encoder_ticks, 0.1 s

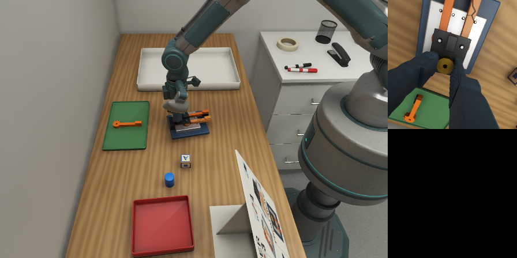R joints -17 50 92 1 37 -22, 608 178 66, 0 1 -100, -62 79 0, 23. Torso joints 252. Base. Camera 282 788 736, 27 -63 -73, -91 -42 3
1856,2621,3090,2056,2474,1802,23,252,0,0,2048

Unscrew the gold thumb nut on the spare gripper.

1856,2617,3101,2050,2466,1585,33,252,0,0,2048
